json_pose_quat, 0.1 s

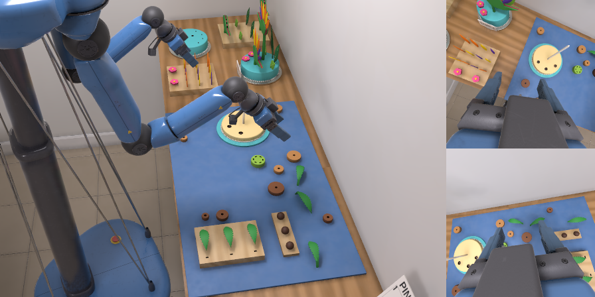R 600 -318 1115, 65 -16 -74, -25 -97 0, 74. L 493 186 1104, 55 -4 -83, -6 -100 1, 78. Base. Camera -82 -1389 2193, 30 67 -68, 91 -41 0
{"right": {"position": [0.600, -0.318, 1.115], "rotation": [0.044, 0.926, -0.116, 0.356], "gripper": 0.074}, "left": {"position": [0.493, 0.186, 1.104], "rotation": [0.011, 0.957, -0.026, 0.290], "gripper": 0.078}, "base": [0.000, 0.000, 0.000]}

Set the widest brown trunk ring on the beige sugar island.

{"right": {"rotation": [0.046, 0.926, -0.115, 0.357], "gripper": 0.070}, "left": {"position": [0.489, 0.147, 1.113], "rotation": [0.014, 0.938, -0.035, 0.343], "gripper": 0.074}}
